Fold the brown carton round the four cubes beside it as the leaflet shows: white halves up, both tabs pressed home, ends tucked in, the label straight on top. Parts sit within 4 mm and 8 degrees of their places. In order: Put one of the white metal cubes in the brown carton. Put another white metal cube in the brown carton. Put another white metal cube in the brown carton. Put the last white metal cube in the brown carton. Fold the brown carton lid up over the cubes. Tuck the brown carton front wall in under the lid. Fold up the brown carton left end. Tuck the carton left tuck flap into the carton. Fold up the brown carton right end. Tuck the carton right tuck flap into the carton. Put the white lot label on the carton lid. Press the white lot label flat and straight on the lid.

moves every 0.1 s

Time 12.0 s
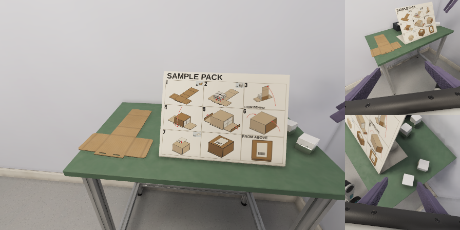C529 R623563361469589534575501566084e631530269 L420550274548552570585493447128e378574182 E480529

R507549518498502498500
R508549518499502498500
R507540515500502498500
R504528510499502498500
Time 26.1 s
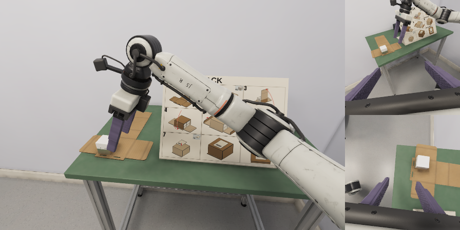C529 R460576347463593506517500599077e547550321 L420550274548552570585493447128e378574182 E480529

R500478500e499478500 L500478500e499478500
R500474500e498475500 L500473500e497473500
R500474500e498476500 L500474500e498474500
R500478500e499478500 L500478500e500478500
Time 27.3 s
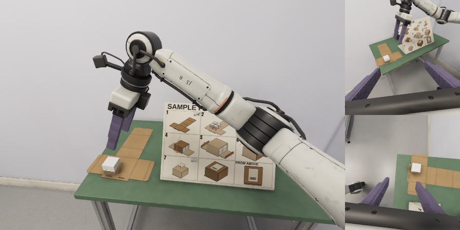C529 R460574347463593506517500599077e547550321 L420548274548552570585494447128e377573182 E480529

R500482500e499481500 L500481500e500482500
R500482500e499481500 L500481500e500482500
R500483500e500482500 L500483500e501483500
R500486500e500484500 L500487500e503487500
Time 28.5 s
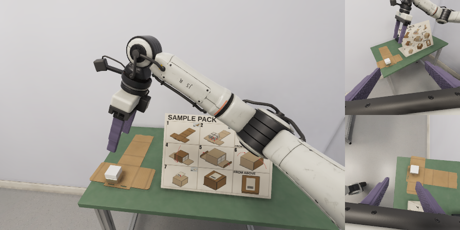C529 R460576348463593506517500599077e547550321 L420550274548552571585494447128e378574182 E480529

B525500513
B538501520
B549501525
R498501501 B556501529
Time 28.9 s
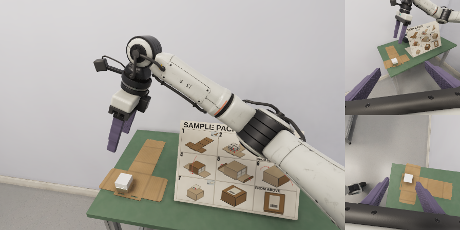C529 R460576347463593506517500599077e549550317 L420550274548552571585494447128e378574181 E480529

B560502532
B561502532
B558502531
B551501527
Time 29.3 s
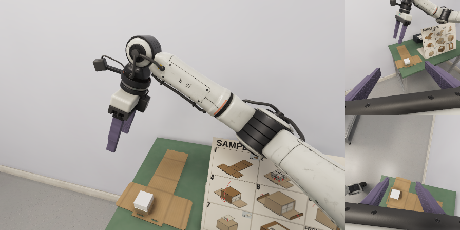C530 R460576347463593506517500599077e549550317 L420550274548552570585493447128e378574180 E480529

B542501523
R501499498 B531501517
B518500510
hold
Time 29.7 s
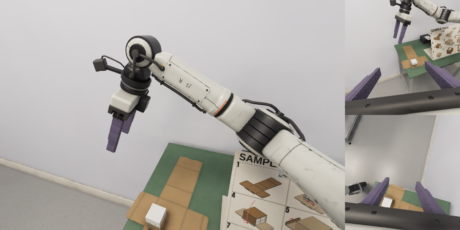C530 R460576347463593506517501599077e547550320 L420550274548552570585493447128e378574181 E480529

R502498499
hold
hold
hold
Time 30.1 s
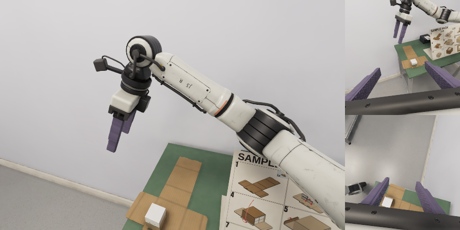C529 R460576347463593506517500599077e547550321 L420550274548552570585493447128e378574182 E480529

hold
L500500500
hold
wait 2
E496505
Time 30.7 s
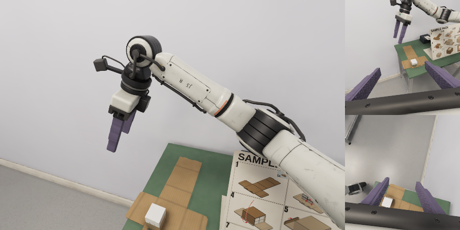C530 R460576347463593506517500599077e547550321 L420550274548552570585494447128e378574182 E480529

E482526
E462554
E447577
E444581
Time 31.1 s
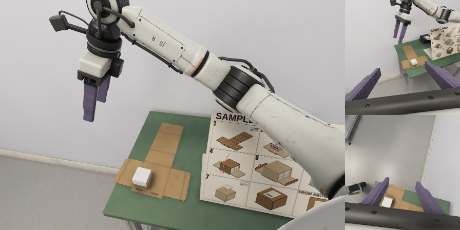C543 R441571341462593500501500600077e531545329 L414545263536552577592493461128e387569165 E471542

E457562
hold
hold
hold
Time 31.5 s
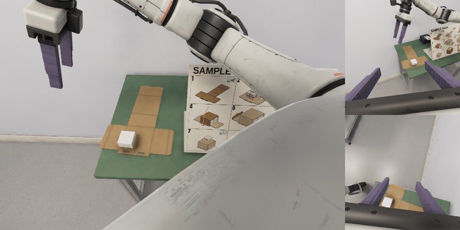C552 R429568336462593496489500599077e520542334 L410542254527552581596493472128e395566154 E464552

hold
hold
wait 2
Re503494502
Re508483505
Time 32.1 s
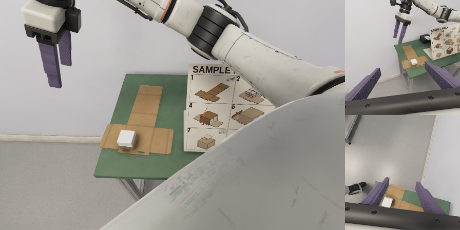C552 R428568335463593496489500599077e520540334 L410541254527552581596493472128e395566154 E464552

Re512476506 Le500499500
Re512474505 Le500499501
Re510473503
Re510472501
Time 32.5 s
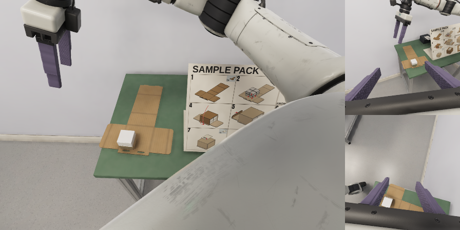C552 R428568335463593496489500599077e525529336 L410541254527552581596494472128e395565154 E464552

Re508473500
Re507473498
Re506474497
R500500500e504474495
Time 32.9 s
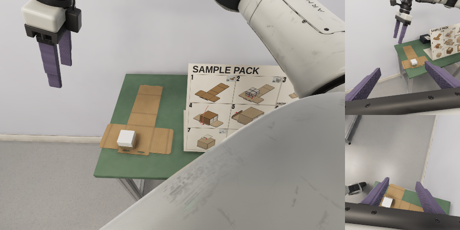C552 R428568335463593496489500599077e528518335 L410541254527552581596493472128e395566154 E464552

Re503474494
Re502475492
Re501475491
hold
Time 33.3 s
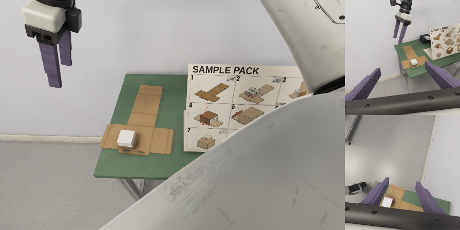C552 R428568336462593496489500599077e529507332 L410542254527552581596493472128e395566154 E464552

hold
hold
hold
R502500501
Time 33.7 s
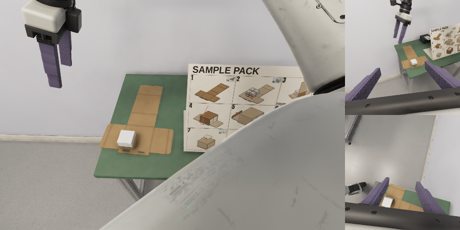C552 R429568335462593496489500599077e529506332 L410542254527552581596493472128e395566154 E464552

R509503506499503499500
R518506512498507497500
R531510520497512496500e520497504
R540513525496515495500
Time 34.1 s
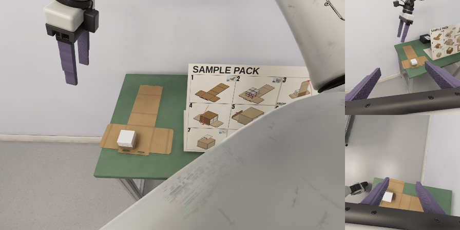C552 R436570341466594497499503600077e534505333 L410542254527552581596493472128e395566154 E464552

R544514528495517494500
R544515528495517493500
R544515528496517493500
R544514528496517493500
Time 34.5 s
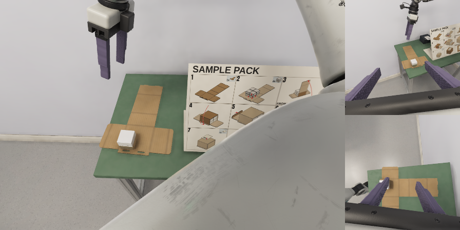C552 R458577355475597498529509595077e546507336 L410541254527552581596493472128e395566154 E464552

R545514527495516493500
R544514527495516493500e520503501
R545515526496516494500e519502501
R545513524497515494500
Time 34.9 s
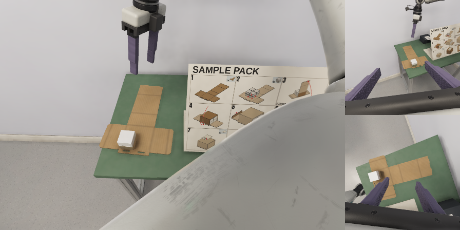C552 R478584366483598497552512585077e556509337 L410542254527552581596493472128e395566154 E464552

R546513522496515494500
R546513520496514494500
R548513517497513494500
R548512514497512495500
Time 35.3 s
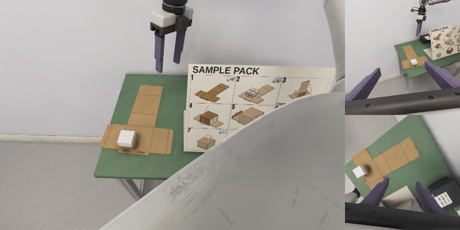C552 R498590375490599494569511571077e565512337 L410542254527552581596493472128e395566154 E464552

R549511512497511495500e526513497
R550511510497510495500
R551510507497510496500
R552510505498509496500
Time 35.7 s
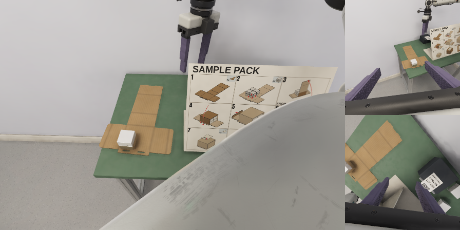C552 R520594379495599491580510559077e577517335 L410541254527552581596493472128e395566154 E464552

R552510504498508496500e530513490
R552509503498508497500
R553509503498508497500
R553509502497507496500
